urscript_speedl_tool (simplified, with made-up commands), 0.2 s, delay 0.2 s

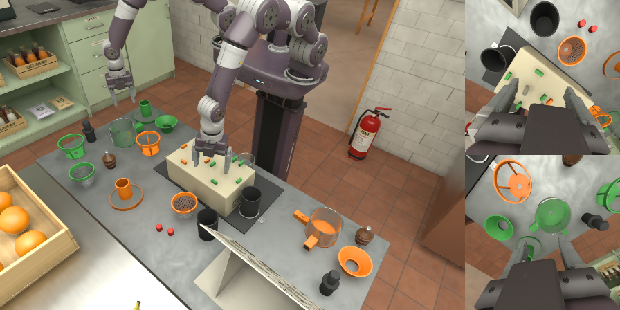R -428 709 1073, 1 100 1, -93 1 -38, 62. L -37 698 693, -1 100 0, -98 -1 20, 94. Base. Camera 903, 3 68 73, 100 -4 0

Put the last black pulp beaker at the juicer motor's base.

right: speedl(in_tool([0.000, 0.000, 0.000, 0.00, 0.00, 0.00]), a=5)
right: rq_move(87)
left: speedl(in_tool([0.199, -0.004, 0.127, 0.01, 0.01, -0.39]), a=5)
left: rq_move(0)
set_base([0.000, 0.000, 0.00])
